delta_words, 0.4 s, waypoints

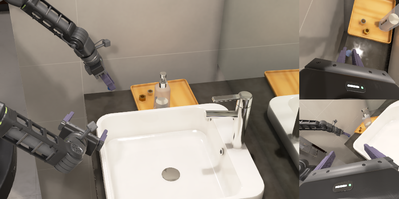R -177 1054 1200, 10 36 93, 89 39 -25, 110. L -130 1196 1609, 44 89 11, 24 0 -97, 22. Camera 1247, 1 62 79, 100 -2 0

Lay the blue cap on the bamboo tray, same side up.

R right 0 L right 161 up 3 away 10 cw 16 close 22
